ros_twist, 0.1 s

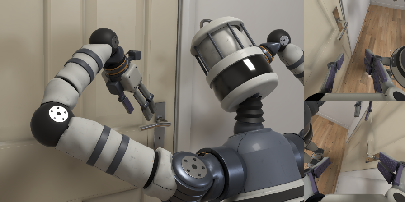R 311 -163 1131, 24 72 -66, 89 10 44, 120. L 343 119 1101, 19 -61 -77, -95 -30 0, 57. Camera -715 901 1335, 78 -61 -16, -61 -79 3

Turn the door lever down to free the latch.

right_twist: {linear: {x: -0.030, y: -0.133, z: 0.008}, angular: {x: 0.00, y: 0.00, z: 0.00}}
right_gripper: {position: 0.120}
left_twist: {linear: {x: 0.104, y: -0.158, z: 0.019}, angular: {x: 0.49, y: -0.59, z: -0.29}}
left_gripper: {position: 0.046}
